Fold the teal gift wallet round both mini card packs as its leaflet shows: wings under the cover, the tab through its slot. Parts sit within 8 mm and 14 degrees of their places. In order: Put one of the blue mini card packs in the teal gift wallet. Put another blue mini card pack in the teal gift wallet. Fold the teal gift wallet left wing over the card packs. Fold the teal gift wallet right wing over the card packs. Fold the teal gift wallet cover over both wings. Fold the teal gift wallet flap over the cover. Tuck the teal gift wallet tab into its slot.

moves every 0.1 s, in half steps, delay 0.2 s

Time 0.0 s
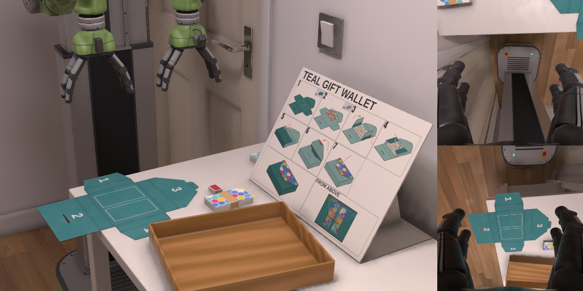C524 R433627624500600500589500545126t518426647i518574647m482574647r482426647e391583686 L485634663500600500411500455126t518574647i518426647m482426647r482574647e482589738

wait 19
B499498506
B497494521
B494489539
L496498501 B492484554
R494498502 B491482560
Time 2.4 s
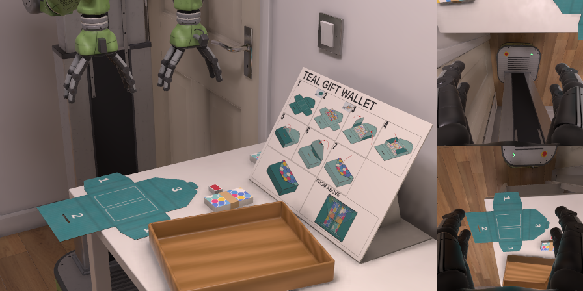C524 R435627624500600500588500548126t518426647i518574647m482574647r482426647e391583685 L486635665500600500412500452126t518574647i518426647m482426647r482574647e481589739

B492483557
B493487545
B496492527
hold
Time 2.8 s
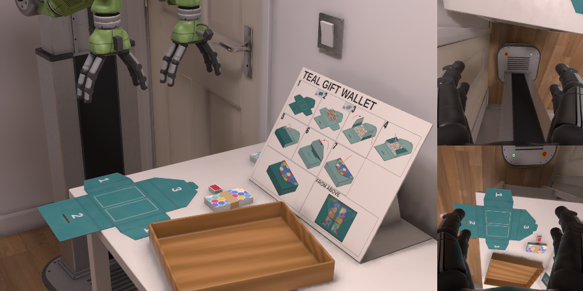C524 R442627626500600500579500562126t518426647i518574647m482574647r482426647e390583679 L485634675500600500421500439126t518574647i518426647m482426647r482574647e470589747

hold
hold
hold
hold
